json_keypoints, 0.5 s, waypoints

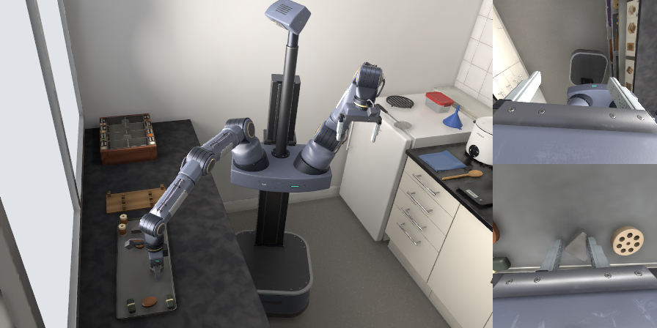R 629 -478 19, 0 0 -100, -95 -30 0, 41. L 428 209 517, 0 0 -100, 0 -100 0, 110. Base. Camera 1723 -180 1248, -83 1 -56, -2 100 5
{"right": {"points": [629.8, -478.2, 139.2, 658.7, -468.9, 19.1, 600.1, -487.3, 19.3]}, "left": {"points": [428.3, 208.5, 637.0, 428.0, 143.5, 517.0, 428.0, 273.5, 517.1]}, "base": [0.0, 0.0, 0.000]}

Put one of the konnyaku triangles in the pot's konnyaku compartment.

{"right": {"points": [630.0, -477.4, 140.3, 654.7, -469.7, 20.3, 604.7, -485.5, 20.4]}, "left": {"points": [428.5, 208.5, 637.0, 428.2, 143.5, 517.0, 428.2, 273.5, 517.0]}}
